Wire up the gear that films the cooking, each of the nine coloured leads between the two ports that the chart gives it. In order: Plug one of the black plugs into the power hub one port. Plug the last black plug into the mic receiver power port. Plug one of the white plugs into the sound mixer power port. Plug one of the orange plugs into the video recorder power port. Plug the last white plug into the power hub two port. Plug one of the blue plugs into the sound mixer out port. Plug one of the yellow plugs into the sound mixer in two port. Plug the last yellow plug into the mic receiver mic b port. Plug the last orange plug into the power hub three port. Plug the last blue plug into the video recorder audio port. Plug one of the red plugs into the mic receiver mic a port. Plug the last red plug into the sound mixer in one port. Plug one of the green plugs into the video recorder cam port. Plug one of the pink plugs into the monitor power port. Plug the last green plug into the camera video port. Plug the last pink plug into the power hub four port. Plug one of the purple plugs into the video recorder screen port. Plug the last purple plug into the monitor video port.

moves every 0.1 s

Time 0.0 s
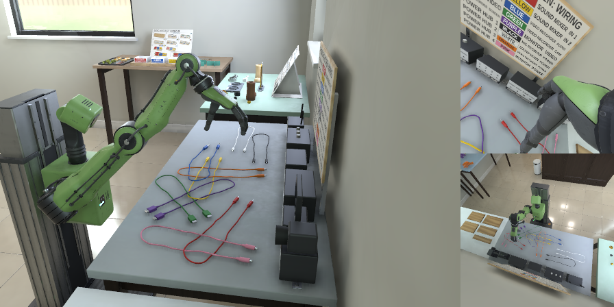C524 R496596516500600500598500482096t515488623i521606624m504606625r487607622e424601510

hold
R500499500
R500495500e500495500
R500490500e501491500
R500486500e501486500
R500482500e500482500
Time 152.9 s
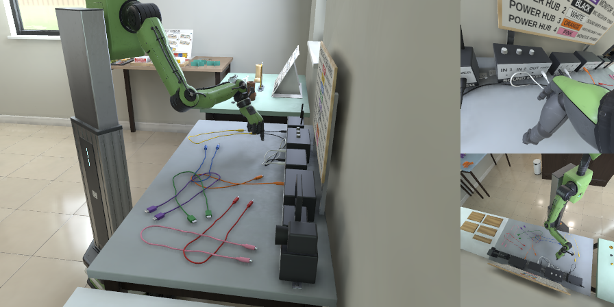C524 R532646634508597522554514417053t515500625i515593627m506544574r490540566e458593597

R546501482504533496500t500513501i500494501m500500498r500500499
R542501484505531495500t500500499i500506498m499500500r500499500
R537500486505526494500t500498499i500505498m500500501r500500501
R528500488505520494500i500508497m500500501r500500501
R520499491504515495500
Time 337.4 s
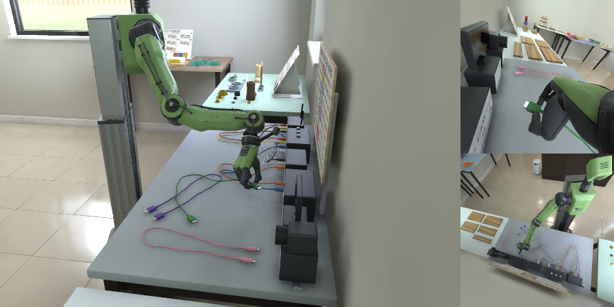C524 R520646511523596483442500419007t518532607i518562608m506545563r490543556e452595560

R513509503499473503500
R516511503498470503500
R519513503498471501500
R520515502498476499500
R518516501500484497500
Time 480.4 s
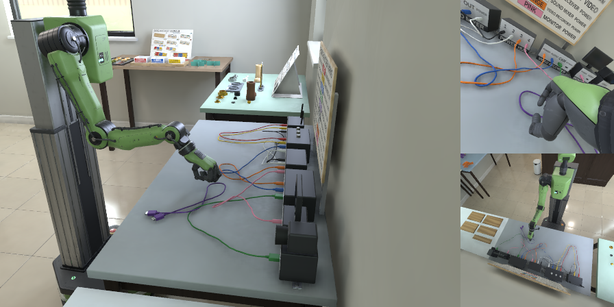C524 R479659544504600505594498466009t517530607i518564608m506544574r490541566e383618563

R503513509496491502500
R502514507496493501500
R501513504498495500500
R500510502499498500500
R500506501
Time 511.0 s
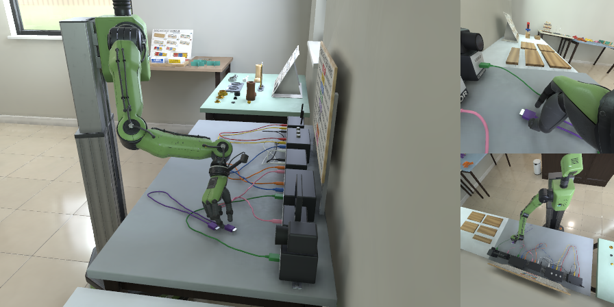C524 R497658481531592475445496417015t515526624i515568625m506544574r490540566e424600519

R501508500501499500500
R500506500501499500500
hold
hold
hold
Rt500505500i500496500
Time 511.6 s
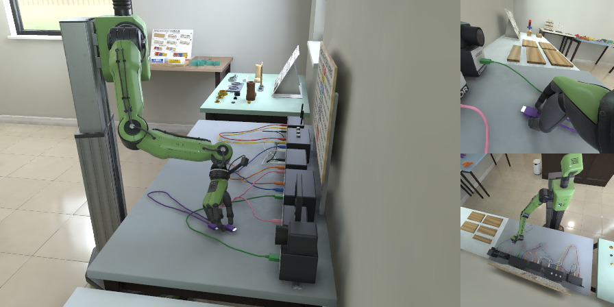C524 R497661481531592477446498416015t515526624i515568625m506544574r490540566e424601520

hold
Ri500496500
Rt499505500i500496500
Ri500496500
Rt499505500i500495500
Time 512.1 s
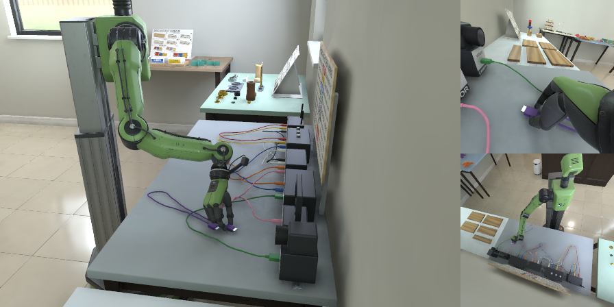C524 R497661481531592477446498416008t516530625i515563626m506544574r490540566e424601520

Rt500507498i501494498
Rt501521492i503481492m500500497r500500498
Rt503533485i506470485r500500497
Rt503536483i506468484
Rt504535483m500500497r500500497
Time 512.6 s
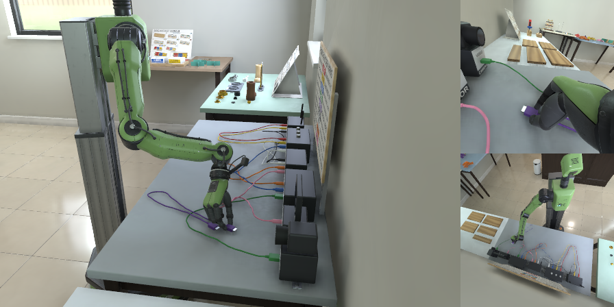C524 R497661481531592477446498416005t516532624i516561625m506544572r490540563e424601520

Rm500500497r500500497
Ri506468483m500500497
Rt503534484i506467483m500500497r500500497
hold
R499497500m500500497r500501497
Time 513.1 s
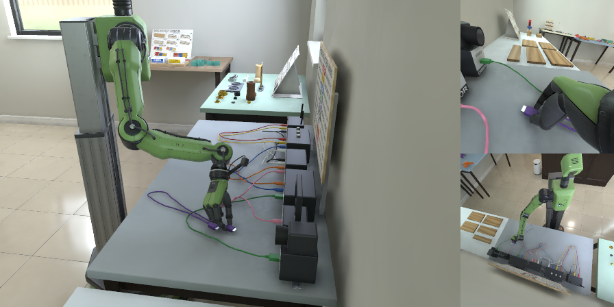C524 R497661481531592477446498416005t516533624i516561625m506544567r490540559e424601520

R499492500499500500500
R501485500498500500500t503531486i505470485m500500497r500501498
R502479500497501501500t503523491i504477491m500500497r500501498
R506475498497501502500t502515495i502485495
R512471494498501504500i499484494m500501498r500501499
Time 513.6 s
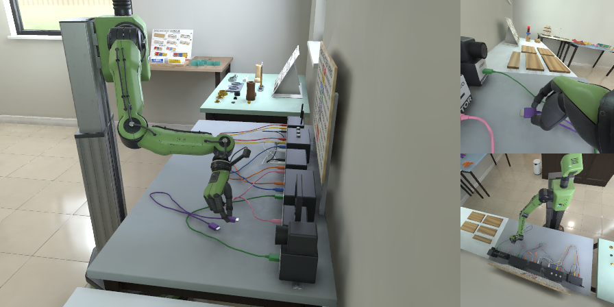C524 R498651480529592473445493417005t513534624i521562626m506545563r490542556e425599518

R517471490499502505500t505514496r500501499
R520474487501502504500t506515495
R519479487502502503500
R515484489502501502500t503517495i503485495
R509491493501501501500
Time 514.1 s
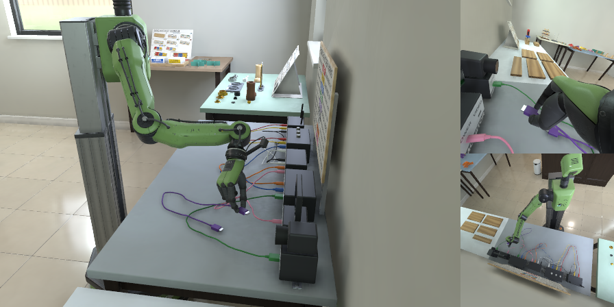C524 R507640474522594474443491418006t517532624i516562625m506545562r490543555e437595518

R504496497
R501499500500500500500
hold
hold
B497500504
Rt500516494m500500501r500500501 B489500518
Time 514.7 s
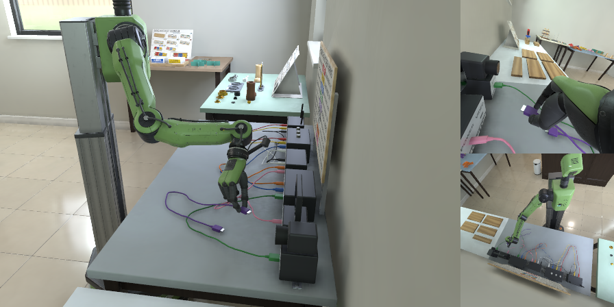C524 R508640474522594475443491418006t517532624i517562625m506545562r490543555e438594518

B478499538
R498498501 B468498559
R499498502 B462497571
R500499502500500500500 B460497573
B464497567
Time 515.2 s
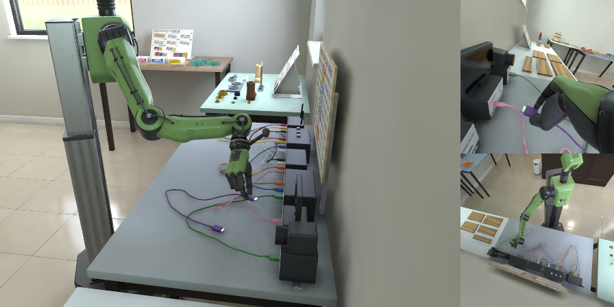C524 R514640493526594479457492410006t516532624i517562625m506545563r490543556e438594525

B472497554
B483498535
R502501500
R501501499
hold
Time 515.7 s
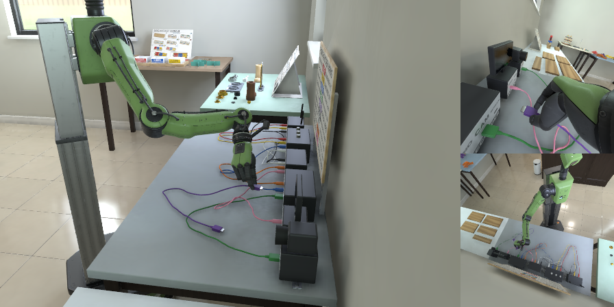C524 R518640506528594482467491406006t516532624i517562625m506545563r490543556e440594530

hold
hold
hold
hold
Rt502516495
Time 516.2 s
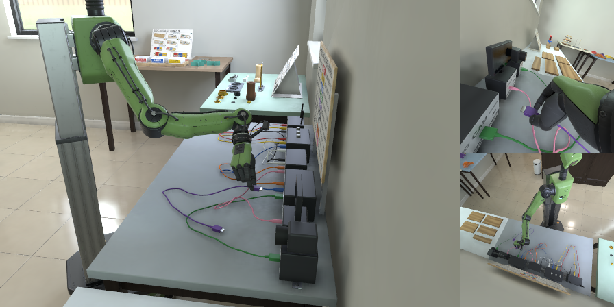C524 R518640505528594481467491406006t516532624i517562625m506545563r490543556e439594529

hold
hold
R502502499500496500500 B500500500
R506506497499492499500
R509511493499488498500
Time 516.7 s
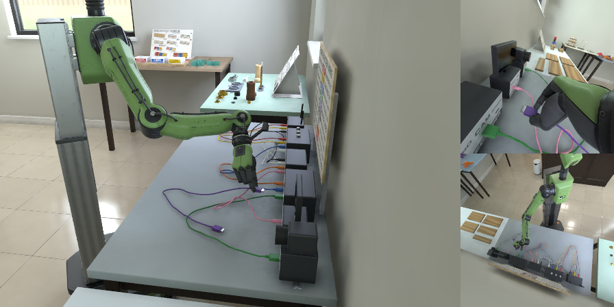C524 R520642505530594483474491404006t516532624i517562625m506545563r490543556e438594529

R512515492499486497500
R515518493501487496500t503518494i502482493
R517518494502489495500t503521493i502479492
R515516496502492495500t503525491i503476490
R511512497502496496500t503528488i505473488
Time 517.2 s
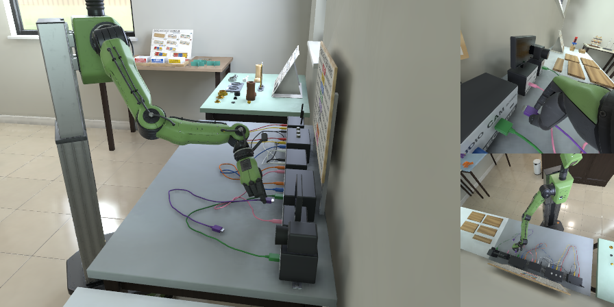C524 R527650501539592492492494400006t517533624i515561625m506545563r490543556e437595528

R506507499502498498500t503531486i506470485
Rt502524491i504476490m500500499r500500499
R500499500t501515495i502484494r500501499
hold
hold
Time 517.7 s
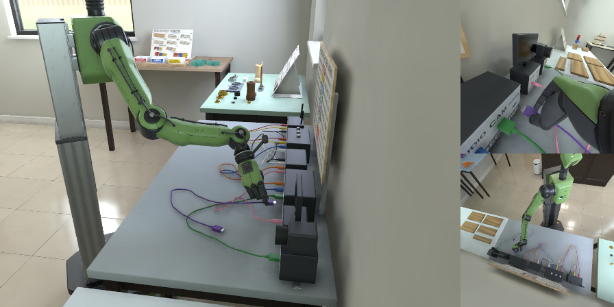C524 R528651501540591493493495400006t517532624i516562625m506545562r490544555e437595529

hold
R506500498501501500500
R511501497503502500500
R512501498503503500500
R508501499502503500500
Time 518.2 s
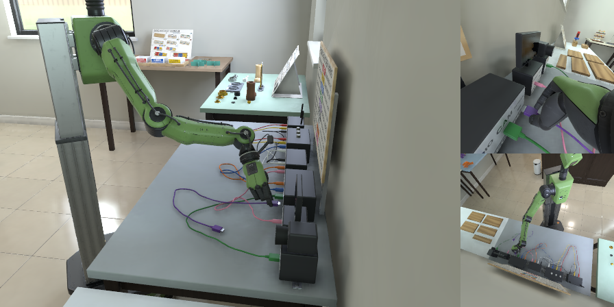C524 R532652500540591495490499400006t517532624i516562625m506545562r490544555e442594532

R506500499502501500500
R504499499
R504499499
R504499500
R503500500t502518494i503483494m500500501r500499501
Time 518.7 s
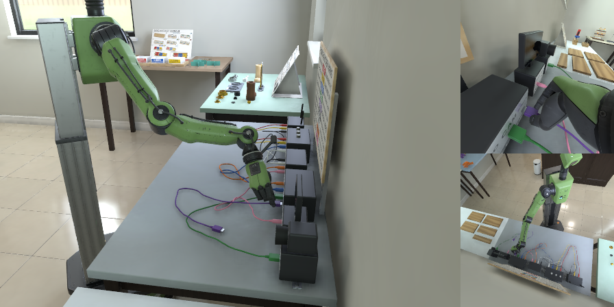C524 R534652500540592496490500401006t516532624i516562625m506545562r490544555e445593534

R502500500t503521492i503479492
Rt504525491i504476490
Rt504528489i505473488
Rt505533485i506468484
R503499501500499499500t505533484i504466482
